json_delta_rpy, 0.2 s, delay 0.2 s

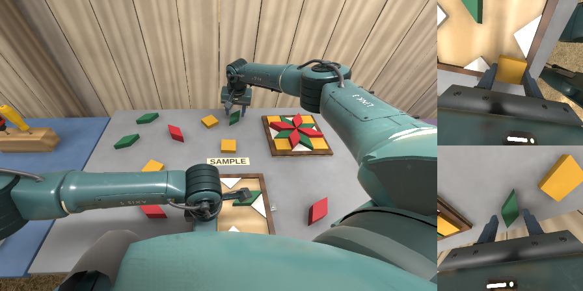R 637 -378 42, 17 -12 -98, 58 81 0, 53. L 266 -87 42, 1 0 -100, -91 42 -1, 53. Base. Head -26 48. Camera 100 -35 543, 60 -30 -74, -44 -90 0

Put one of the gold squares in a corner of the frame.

{"right": {"position": {"x": -0.4, "y": 0.0, "z": -4.1}}, "left": {"position": {"x": -0.5, "y": 0.1, "z": -3.2}, "grip": 0.39}}
